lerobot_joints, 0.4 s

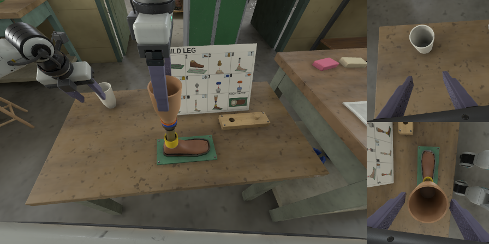R joints 124 -1 -108 75 -52 84 157, 430 59 330, 0 0 -100, -100 -3 0, 100. L joints 72 61 -71 98 -113 82 50, 554 365 177, 34 8 -94, 23 -97 0, 67. Torso joints 336. Base. Head 2 53. Camera 144 3 577, 61 2 -79, 4 -100 0
{"right_j1.pos": 124.4, "right_j2.pos": -1.3, "right_j3.pos": -107.7, "right_j4.pos": 75.3, "right_j5.pos": -51.7, "right_j6.pos": 83.7, "right_j7.pos": 157.1, "right_grip.pos": 78, "left_j1.pos": 72.3, "left_j2.pos": 60.8, "left_j3.pos": -70.5, "left_j4.pos": 98.4, "left_j5.pos": -113.4, "left_j6.pos": 81.6, "left_j7.pos": 49.6, "left_grip.pos": 52, "t1.pos": 335.8, "forward.pos": 0.0, "left.pos": 0.0, "turn_left.pos": 0.0, "pan.pos": 2.3, "tilt.pos": 52.6}

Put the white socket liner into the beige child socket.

{"right_j1.pos": 128.8, "right_j2.pos": 6.4, "right_j3.pos": -105.4, "right_j4.pos": 83.5, "right_j5.pos": -53.9, "right_j6.pos": 82.3, "right_j7.pos": 153.4, "right_grip.pos": 78, "left_j1.pos": 74.2, "left_j2.pos": 50.7, "left_j3.pos": -70.7, "left_j4.pos": 78.2, "left_j5.pos": -114.7, "left_j6.pos": 78.1, "left_j7.pos": 38.8, "left_grip.pos": 78, "t1.pos": 335.7, "forward.pos": 0.0, "left.pos": 0.0, "turn_left.pos": 0.0, "pan.pos": 2.3, "tilt.pos": 52.6}
